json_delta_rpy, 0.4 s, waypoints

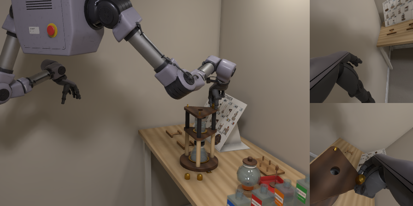R 529 -448 299, 0 -2 -100, 82 58 -1, 31, tips 15 25 124, 23 71 126, 5 70 125, -11 40 66, -27 38 59. L 333 306 291, 0 -1 -100, -100 0 0, 96, tips 15 12 123, 26 -105 124, 5 -106 125, -16 -106 122, -40 -102 103. Base. Camera -827 -835 706, 85 45 -27, 47 -88 -1

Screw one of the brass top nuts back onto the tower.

{"right": {"position": {"x": 0.4, "y": -0.7, "z": 1.1}, "rotation": {"roll": 0.9, "pitch": 0.1, "yaw": 47.2}, "grip": 0.23, "thumb": {"thumb_x": 0.1, "thumb_y": 5.6, "thumb_z": 0.0}, "index": {"index_x": 0.3, "index_y": -1.0, "index_z": -0.5}, "middle": {"middle_x": 0.0, "middle_y": -6.1, "middle_z": 0.0}, "ring": {"ring_x": 0.0, "ring_y": 0.0, "ring_z": 0.4}, "little": {"little_x": -0.1, "little_y": 0.2, "little_z": 0.5}}, "left": {"position": {"x": -0.1, "y": 0.3, "z": 0.1}, "rotation": {"roll": 0.1, "pitch": 0.0, "yaw": 0.0}}}
